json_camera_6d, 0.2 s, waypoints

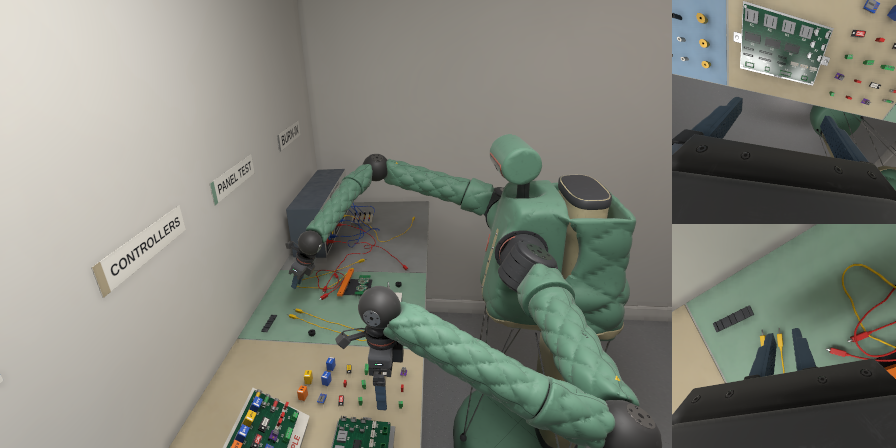R -154 230 1671, -29 78 56, 45 -40 80, 24. L 111 362 975, 10 91 40, 20 -41 89, 110. Base. Camera 987, -10 -91 -40
{"right": {"position": [-0.154, 0.230, 1.671], "rotation": [-0.847, -0.478, 0.232, 0.446, -0.404, 0.799], "gripper": 0.024}, "left": {"position": [0.111, 0.362, 0.975], "rotation": [-0.974, 0.007, 0.226, 0.203, -0.413, 0.888], "gripper": 0.110}, "base": [0.000, 0.000, 0.000]}

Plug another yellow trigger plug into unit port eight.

{"right": {"position": [-0.165, 0.266, 1.642], "rotation": [-0.841, -0.483, 0.244, 0.462, -0.403, 0.790], "gripper": 0.024}, "left": {"position": [0.110, 0.362, 0.975], "rotation": [-0.974, 0.007, 0.226, 0.203, -0.412, 0.888], "gripper": 0.110}, "base": [0.000, 0.000, 0.000]}
